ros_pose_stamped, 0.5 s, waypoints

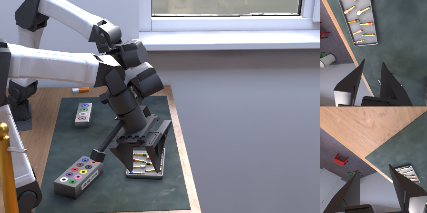R 348 -296 125, 40 1 -92, -68 67 -29, 75. L 376 25 92, 32 -11 -94, -72 62 -32, 44. Camera 135 -1302 767, 22 88 -43, 97 -24 1
right_pose: {position: {x: 0.3483, y: -0.2963, z: 0.1253}, orientation: {x: -0.397, y: 0.895, z: -0.080, w: 0.188}}
right_gripper: {position: 0.0750}
left_pose: {position: {x: 0.3756, y: 0.0253, z: 0.0918}, orientation: {x: -0.419, y: 0.891, z: -0.121, w: 0.124}}
left_gripper: {position: 0.0440}

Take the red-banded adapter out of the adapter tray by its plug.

left_pose: {position: {x: 0.3824, y: -0.0196, z: 0.0840}, orientation: {x: -0.228, y: 0.960, z: -0.090, w: 0.136}}
left_gripper: {position: 0.0376}
